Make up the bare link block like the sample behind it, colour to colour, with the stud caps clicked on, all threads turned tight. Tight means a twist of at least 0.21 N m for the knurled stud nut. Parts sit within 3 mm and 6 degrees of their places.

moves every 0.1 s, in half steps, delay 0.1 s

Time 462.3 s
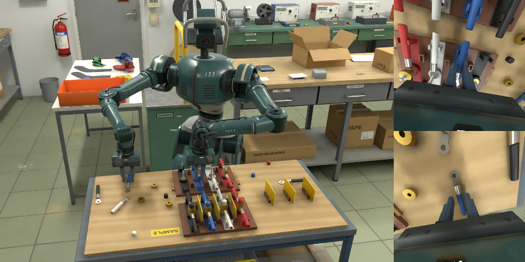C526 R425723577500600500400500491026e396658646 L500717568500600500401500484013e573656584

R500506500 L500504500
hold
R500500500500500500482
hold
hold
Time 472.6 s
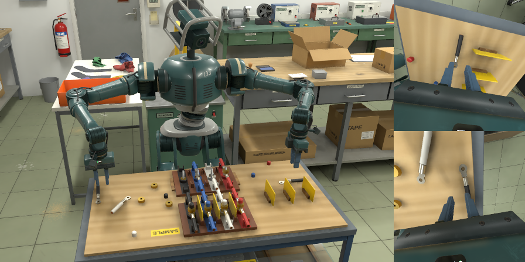C526 R401716559500600500403500476026e367650625 L597705581500600500513500401026e617649654

R477520489499498501500
R489508494
hold
hold
hold
R504508499
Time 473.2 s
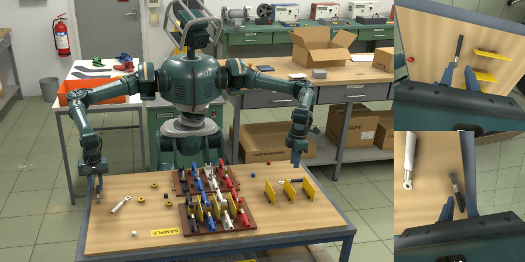C526 R397719557500600500403500476026e367651625 L597705581500600500513500401026e617649654

R507518498
R504526499
R501526499
R501518499
R501510501500500500481
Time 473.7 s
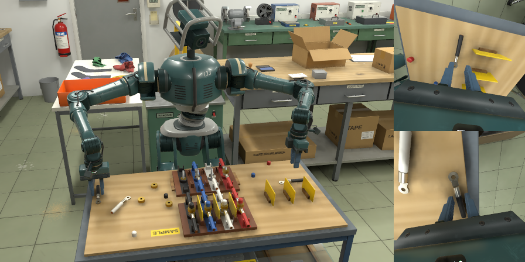C526 R398725557500600500403500476026e368653624 L597705581500600500513500401026e617649654

hold
R500500500
hold
hold
hold
R501496499500498500500
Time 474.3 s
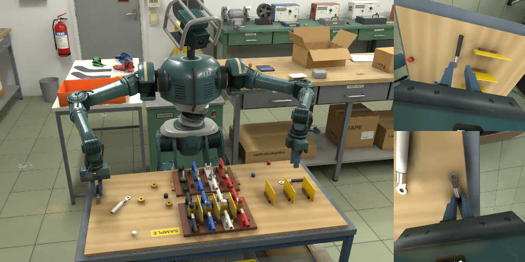C526 R398725557500600500403500476013e369653624 L597705581500600500513500401026e617649654

R508478500500492500500
R523458503501478499500
R558454506501442499500
R592462509500408500500
R605470510500394500500e526494464
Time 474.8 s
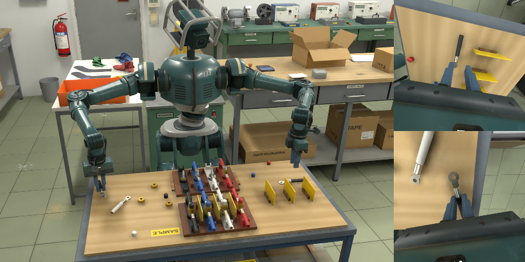C526 R404718557500600500411500455013e369652623 L597705581500600500513500401026e617649654

R608474510501390499500e533492457
R610476510501388499500e540496453
R612478511500388500500e543496453
R610476510500388500500
R609476511501388499500
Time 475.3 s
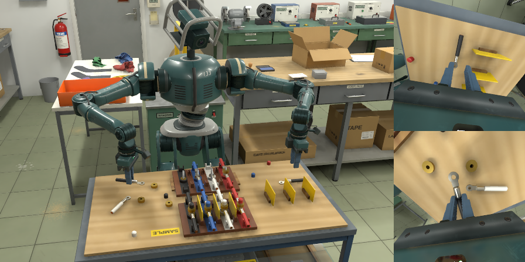C526 R433711560500600500493500400013e379650611 L597705581500600500513500401026e617650654

R609476511501388499500
R609478511501388499500
R609480511500388500500
R608482510499390499500
R605488510500394497500
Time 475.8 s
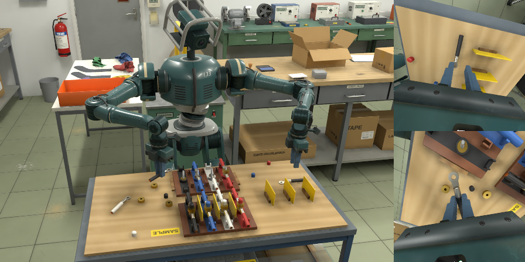C526 R463705563500600500584500445013e397649598 L597705581500600500513500401026e617650654

R596496510501402499500
R564514506500434500500
R531524502499466499500
R510520501499486499500
R501508501500496500500
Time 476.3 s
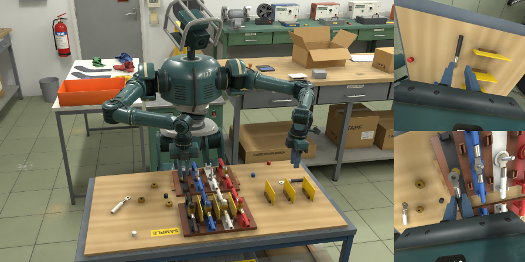C526 R484707565500600500599500516013e414651592 L597705581500600500513500401026e617650654

hold
hold
R500502500 L503534506
R501508501 L504566513500498500500
R501524501 L506580511
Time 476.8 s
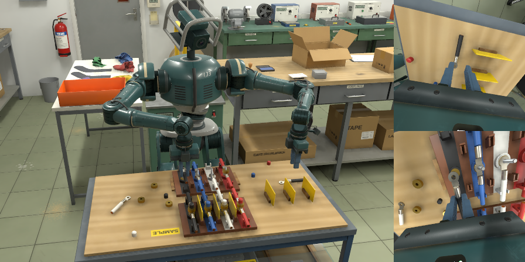C526 R484707565500600500599500516013e414651592 L597708581500600500513500401026e617651654

R501536501 L503576506
R500542500 L499558501e496512496
R500542500 L500538500
R499526501 L500520500
L500510500
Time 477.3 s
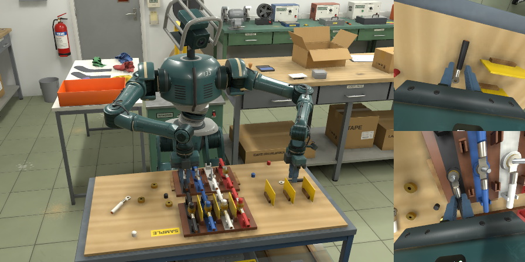C526 R484717566500600500599500516013e414655592 L598726583500600500514500401026e616656654

L500502500
hold
L500500500500500500482
hold
hold
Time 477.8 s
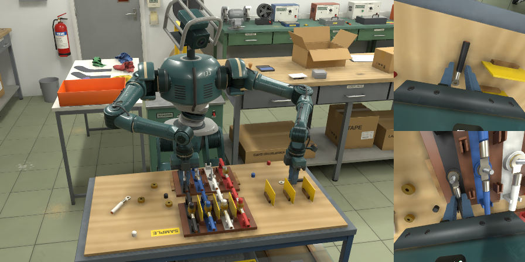C526 R484718566500600500599500516013e414655592 L598726583500600500514500401023e616656654

hold
hold
hold
R500500500500500500510
R500500500500500500508
hold
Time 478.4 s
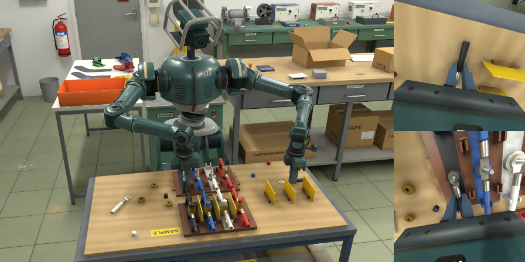C526 R484718566500600500599500516018e414655592 L598726583500600500514500401013e616656654

hold
R500490500 L494488500500508500500
R499468499 L483470503500520500500
R487458493500504500505 L460458503499546499500
R469466489500510500500 L429458504499578499500
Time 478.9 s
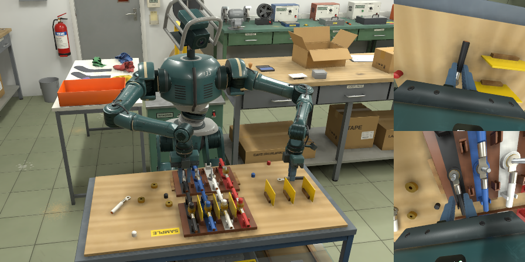C526 R483712565500600500599500515026e413653592 L594721583500600499496499400013e616654654

R439484477500516500500 L411464505501600499500
R406502462500526500500 L407470507501608499500e485490466
R385516452500532500500 L404474507500608500500e484490465
R379522452500532500500 L404476507500608500500e480494461
R379524452500532500500 L407476507500608500500e475492456
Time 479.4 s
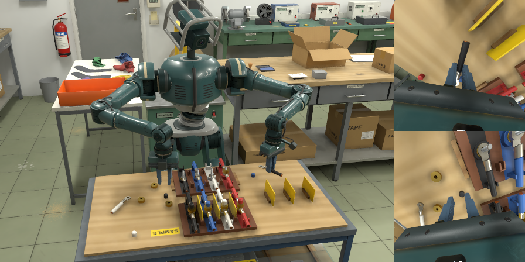C526 R461712556500600500600500494026e400652596 L571714585500600500420500440013e614653648

R379524452500532500500 L407474507500608500500
R383524453500532500500 L407476507500606500500
R389524456499530501500 L407478507499606499500
R408520463499524501500 L407480507497608500500
R437512475501516501500 L408482505499608501500e454492450
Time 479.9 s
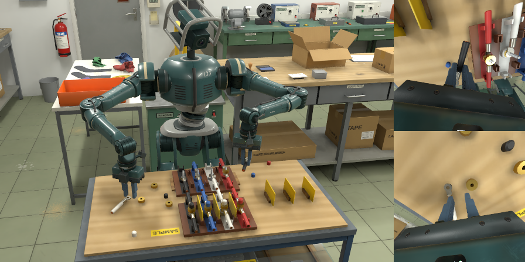C526 R430719544500600500594500465026e387654604 L545707587501600500407501536013e605651635

R467506488500510500500 L408486505500608500500e446492447
R487502496499504501500 L407490507500608500500e440490447
L407494507499608501500
L407496507497608500500
R501500499 L407498507497608500500
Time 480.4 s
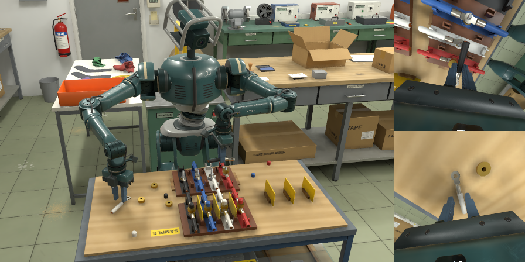C526 R423720541500600500591500460026e386654606 L520704588500600500483500598013e590649621

L407498507499608501500
L407500507499608501500
L407500507497608500500e419492469
L407504507497606500500e415492473
L411506505499604501500e419498480
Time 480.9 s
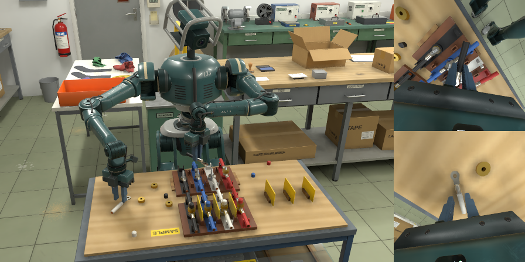C526 R424720541500600500592500460026e386654605 L494704590500600500575500566013e569649611

L428514505499586501500
L455520503499554501500
L479518502499526501500
L493508502500510500500
L500502500500502500500
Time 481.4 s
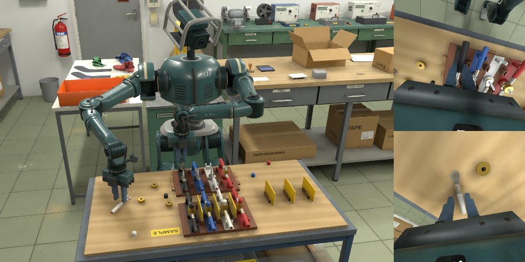C526 R424720541500600500592500460026e386654605 L481708591500600500599500517013e554650608

hold
hold
R500518500 L501502496
R501534499 L501504493
R501528499 L501504493
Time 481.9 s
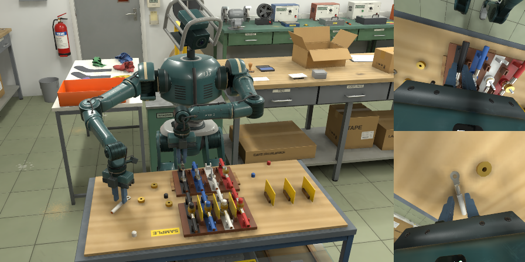C526 R424723541500600500592500460026e387656605 L481709590500600500599500517013e554651608

R500512500500500500482 L500506497
R500504500 L500520500
L500532500
L500538500
L499536499
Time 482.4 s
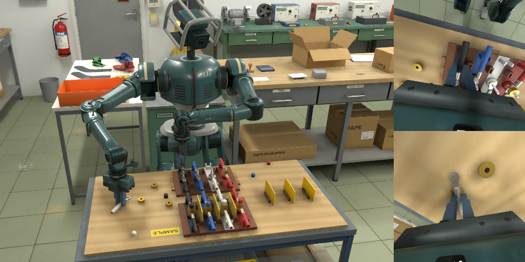C526 R424725541500600500592500460013e387656605 L481715590500600500599500517013e554654608

L500522500
L500508500
hold
hold
L500500500500498500510
L500500500500498500508
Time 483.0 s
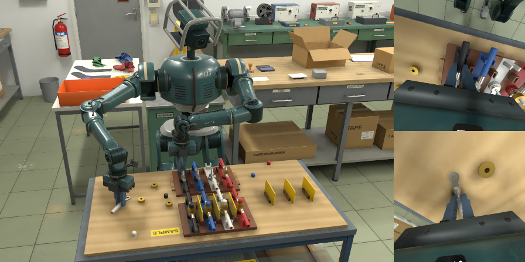C526 R424725541500600500592500460013e387656605 L481718590500600500599500517013e554656608

hold
hold
R506490503500506500500 L501490501
R516472510500514500500e496484501 L504470501
R540458525500534500500e497476497 L518464504500502500508
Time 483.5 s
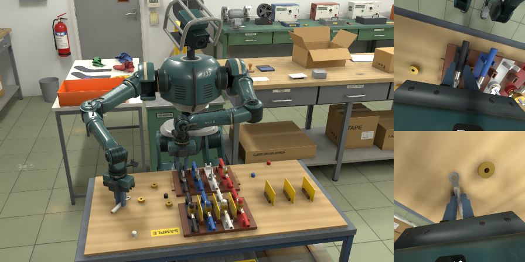C526 R425724542500600500590500457013e387655605 L481716590500600500598500518021e554654608

R574458547500564500500 L540472511
R600464561500584500500 L570486520
R608464566500590500500 L597494527e595488523
R608468566501592499500 L614498532
R607468565500594500500 L618500534
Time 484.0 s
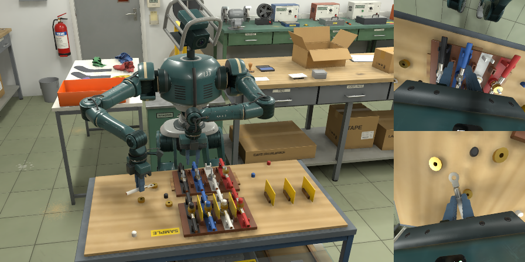C526 R444714554500600500552500415013e388652603 L495711594500600500599500517029e569652611

R608470566500594500500 L618502534
R608472566500594500500 L619502532
R607476568500594500500 L621504534500500497500
R610482568500596500500 L621508534e595490589
R610488568500596500500 L616512532e585490596
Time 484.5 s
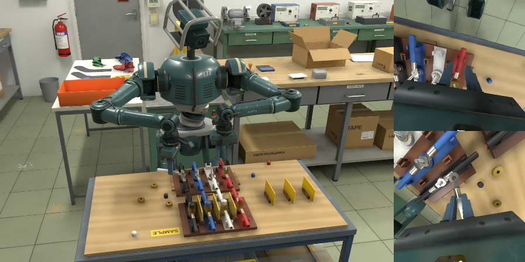C526 R474706572500600500468500405013e402652596 L528711603500600500599500517029e599651628

R608494569500596500500 L616516532e573496605
R606498567499592499500 L618520534e564498612
R598502562499586499500 L616524532e554492614
R578508548501570499500e576512496 L611524533
R550512532501546499500e548504499 L604522528499500499500
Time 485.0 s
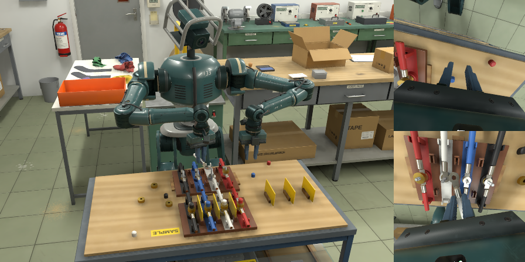C526 R503705590500600499408499462013e428654590 L560716612500600500599500517029e618649658

R526512517501524499500e524506501 L584518523
R509508506500510500500 L557514516
L531506508
hold
L503500500
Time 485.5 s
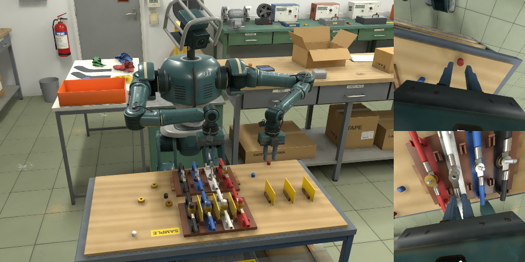C526 R510707595500600500401500484013e435656590 L579720618500600500599500517029e623647677

hold
hold
R499502499 L497506503
R499506499 L496514507
R499520499 L497520506
R500534500 L499524501
